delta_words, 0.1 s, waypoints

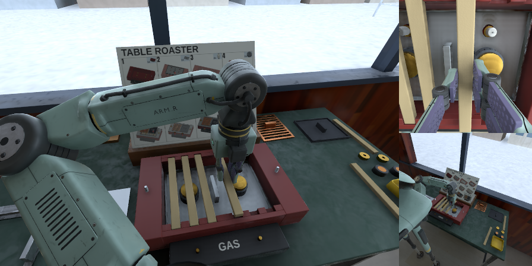R 70 379 279, 0 100 0, 99 0 17, 19. Base. Camera 478, 0 65 76, 100 0 0

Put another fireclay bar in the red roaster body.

R down 4 ccw 1 close 11 B500500500
